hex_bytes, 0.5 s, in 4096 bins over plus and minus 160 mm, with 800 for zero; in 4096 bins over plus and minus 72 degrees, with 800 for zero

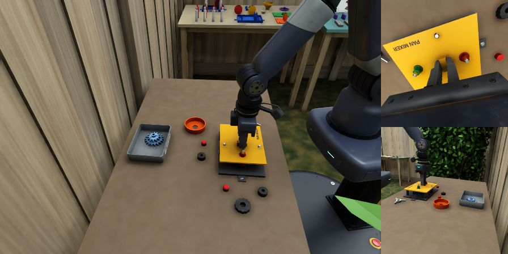R 157 553 585, 0 100 0, -9 0 -100, 13. Base. Camera 617, -1 64 77, 100 2 0

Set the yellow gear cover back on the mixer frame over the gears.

7FF80683E800800800FFF800800800
